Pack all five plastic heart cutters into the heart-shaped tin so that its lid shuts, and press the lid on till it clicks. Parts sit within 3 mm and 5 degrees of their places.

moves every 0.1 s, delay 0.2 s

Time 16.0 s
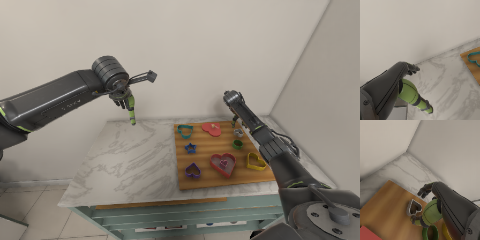C539 R591626395500600502600500506058t515510624i524583625m506584625r490540566l479539560e584590318 L453578358500600499538500407096t515512623i521394624m504394625r487393622l472396602e409544281

hold
R500498499
hold
R500498498
R500498498
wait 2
R499503497
R499508495
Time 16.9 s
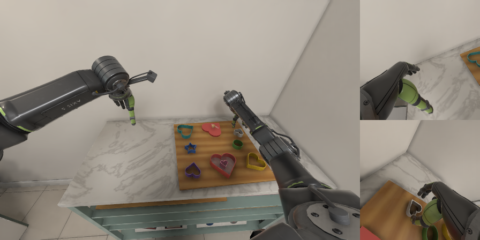C539 R591626395500600502600500506058t515510624i524583625m506584625r490540566l479539560e584590318 L453578358500600499538500407096t515512623i521394624m504394625r487393622l472396602e409544281

R499512495
R499513496t500501500i500499500e500503498
R499512498t500506500i500497500m500498500l500500499
R500508498t500504500i500496500m500496500l500499500
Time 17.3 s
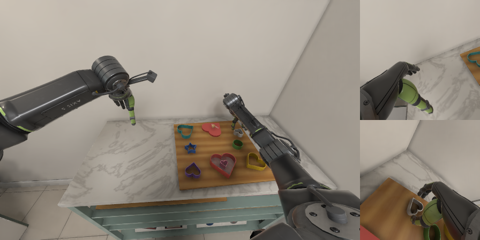C539 R591631394500600502600500506058t515511624i524583625m506584625r490540566l479539560e584591317 L453578358500600499538500407096t515512623i521394624m504394625r487393622l472396602e409544281

R499505498t500505500i500495500m500495500l500499500
R499502498t499504500i500495500m500495500l500500501
Ri500495500m500495500l500501500
Rt500504500i500495500m500495500
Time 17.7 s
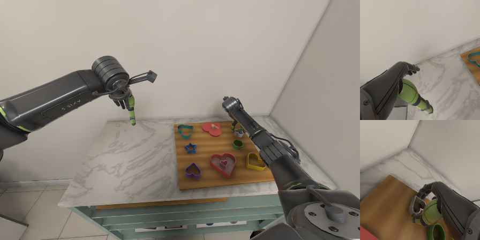C539 R591635394500600501600500506048t516516624i524578625m506579625r490540566l479538560e585592316 L453578358500600499538500407096t515512623i521394624m504394625r487393622l472396602e409544281

Rt500499500i500501500m500499500
Rt501504500i500499500m500499500
R499498499t501509499i499497500m500497499r500500497l500500498
R499494499t501513498i499494499m500495498l501500497
R500490499t501511498r500500497
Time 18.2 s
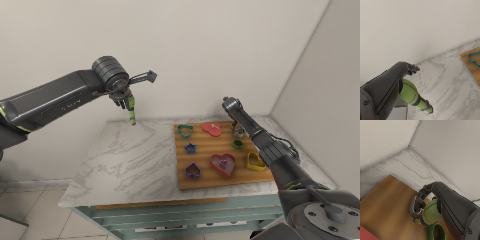C539 R591635394500600502600500506045t515516624i524576625m506576626r490540566l479539560e584593316 L453578358500600499538500407096t515512623i521394624m504394625r487393622l472396602e409544281

R500483498t500512498i500493499m500494499r500500497l501501498
R500479498500499500500r500500497l501500498
R500478500500496500500r500500497l500500498
R499479503500493500500r500500497l500500498
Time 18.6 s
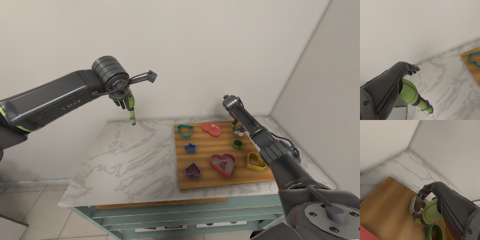C539 R591632394500600502600500506043t515518624i523576625m506576625r490540563l479539557e585591317 L453578358500600499538500407096t515512623i521394624m504394625r487393622l472396602e409544281

R498483506500487500500
R497489510500480500500r500501498l500501498
R494494513500474500500
R492497514501470500500
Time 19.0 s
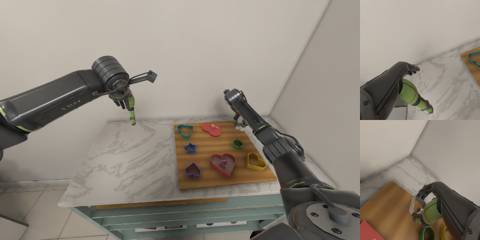C539 R591623396500600502598500518043t515518624i524575625m507576625r490540559l479540554e587589317 L453578358500600499538500407096t515512623i521394624m504394625r487393622l472396602e409544281

R488498513501468500500t501512498r499501498l500501498
R485498512501467500500e512496494
R481498509501467500500
R480498506501468500500
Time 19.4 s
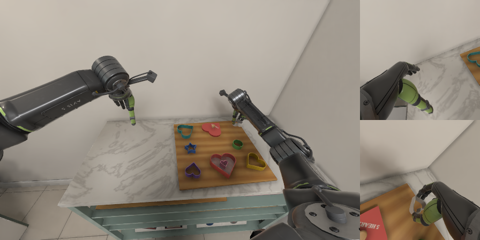C539 R588622402500600501582500557043t515518624i524575625m507576625r490541557l479541552e592588315 L453578358500600499538500407096t515512623i521394624m504394625r487393622l472396602e409544281

R478498504501468500500
R477498501500468500500
R474498497500468500500
R474498494501468500500
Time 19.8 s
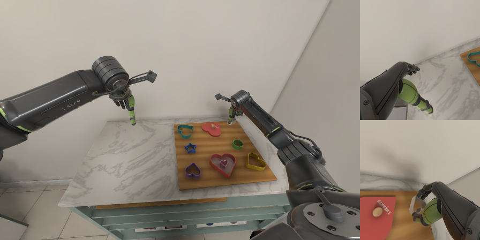C539 R579622406500600502545499589043t515518624i524575625m507576625r490542556l478542551e596587312 L453578358500600499538500407096t515512623i521394624m504394625r487393622l472396602e409544281

R474499491501467500500
R474499487500467500500
R474498484500468500500
R474498480500468500500
